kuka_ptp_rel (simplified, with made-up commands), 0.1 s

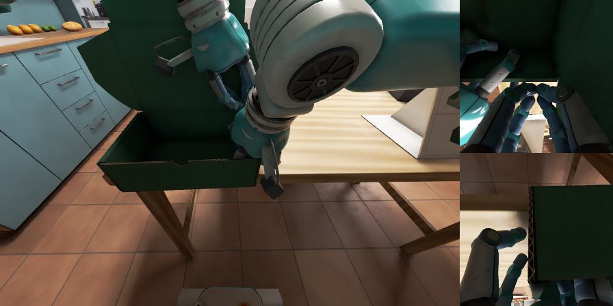R joints 62 26 -78 116 37 -91 52, 389 -40 802, 43 6 -90, 60 73 34, 39, tips 0 -26 123, 26 0 123, 0 27 123, -26 0 123. L joints 68 27 -61 101 67 -77 -46, 439 -21 886, 14 -38 -92, 62 76 -22, 7, tips 0 9 124, 8 0 125, 0 -12 123, -10 0 124. Torso joints 415. Base. Head 0 43. Camera 160 0 1012, 73 0 -68, 0 -100 0

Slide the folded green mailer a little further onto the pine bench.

R: PTP_REL {A1 -0.14, A2 0.10, A3 -0.09, A4 -0.08, A5 -0.14, A6 0.22, A7 -0.07}
R: GRIP(29.5)
R: SET_thumb({thumb_x 0.0, thumb_y 0.9, thumb_z 0.0})
R: SET_ring({ring_x 1.6, ring_y 0.0, ring_z 0.1})
L: PTP_REL {A1 -0.03, A2 2.66, A3 1.61, A4 3.53, A5 1.00, A6 -1.86, A7 3.35}
L: GRIP(82.0)
L: SET_thumb({thumb_x 0.0, thumb_y 21.7, thumb_z -1.8})
L: SET_index({index_x 21.3, index_y 0.0, index_z -1.9})
L: SET_middle({middle_x 0.0, middle_y -21.9, middle_z -1.7})
L: SET_ring({ring_x -20.2, ring_y 0.0, ring_z -1.7})
